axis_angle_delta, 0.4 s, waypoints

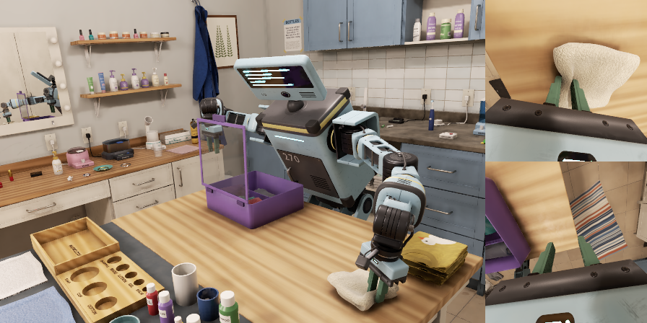R 307 -376 188, -1 0 -100, 0 -100 0, 45. L 511 646 23, -1 -18 -98, -26 -95 17, 20. Base. Camera 1238 1123 619, -57 -78 -27, -79 60 -7

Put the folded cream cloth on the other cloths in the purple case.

right position: 0.0 0.0 0.0
left position: -0.2 -0.5 -0.3; rotation: 0.11 -0.98 -0.13 0.2; gripper: 0.8
